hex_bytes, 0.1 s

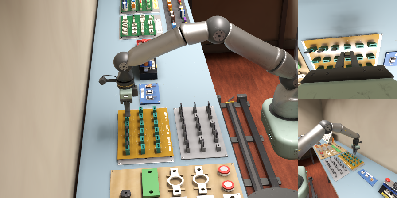R -127 1086 1636, 0 100 0, -5 0 100, 19. Base. Camera 1984, -2 53 85, 100 4 0

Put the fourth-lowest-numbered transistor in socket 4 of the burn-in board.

8107FE818800800800FFF800800800
